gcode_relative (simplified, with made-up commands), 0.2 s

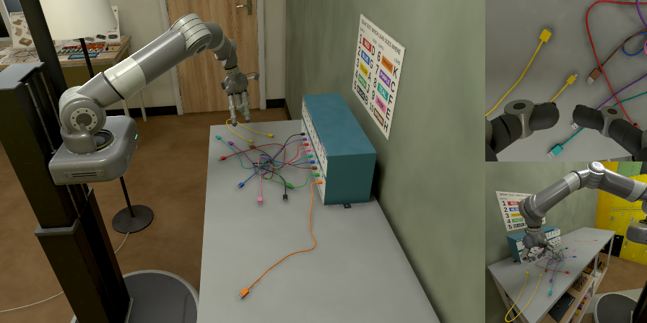R 541 492 150, 25 -6 -97, -18 -98 2, 12, tips 0 -19 158, 30 124 157, 0 17 160, -30 119 162. Base. Camera 510 -1015 893, 0 83 -55, 100 -4 -5

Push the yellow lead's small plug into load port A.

G91 G1 X-3.0 Y3.2 Z-16.4 A0.0 B0.1 C-8.7 S12.6
